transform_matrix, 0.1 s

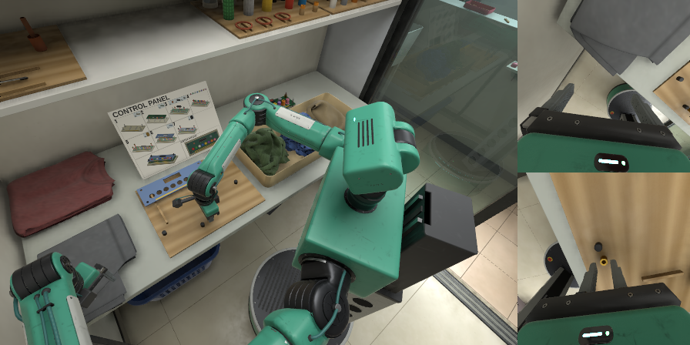R 489 55 900, 0 0 -100, 84 -54 0, 26. L 584 444 1021, 1 0 -100, 0 -100 0, 110. Base. Camera 180 417 1752, 20 -59 -78, -91 -40 6
right matrix: 0.541 0.841 -0.004 0.489 0.841 -0.541 -0.002 0.055 -0.004 -0.002 -1.000 0.900; gripper: 0.026
left matrix: 1.000 0.000 0.008 0.584 0.000 -1.000 -0.002 0.444 0.008 0.002 -1.000 1.021; gripper: 0.110
base: 0.000 0.000 0.000

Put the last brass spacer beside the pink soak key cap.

right matrix: 0.541 0.841 -0.004 0.488 0.841 -0.541 -0.003 0.055 -0.005 -0.002 -1.000 0.892
left matrix: 1.000 0.000 0.008 0.584 0.000 -1.000 -0.001 0.444 0.008 0.001 -1.000 1.021
